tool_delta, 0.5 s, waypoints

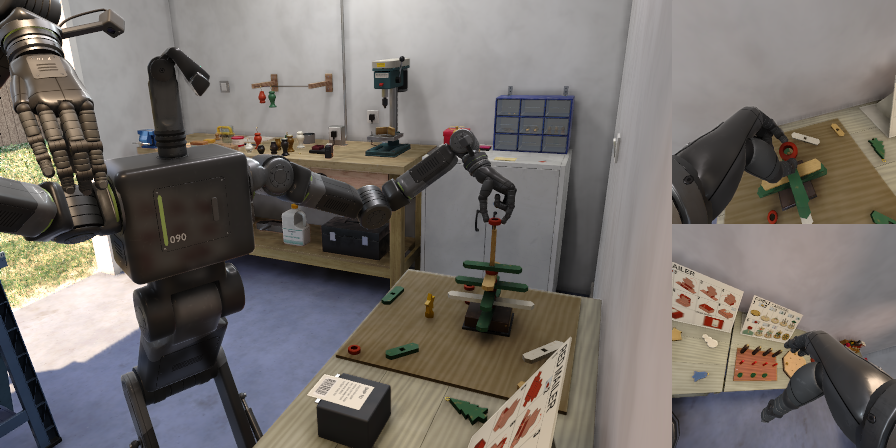R -309 136 616, 0 100 0, 60 0 -80, 96, tips 15 -12 123, 21 106 124, 4 106 125, -13 107 122, -28 104 102. L 385 436 1249, -20 87 -46, -92 0 39, 16, tips 15 -24 124, 15 -66 126, 6 -44 65, -10 -43 58, -21 -41 53. Base. Camera 739, -1 33 94, 100 4 0

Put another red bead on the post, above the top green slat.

R500500500500500500500 L494500510500500500485t501494499i501506499m500499500r500500500l500500500 B500500500
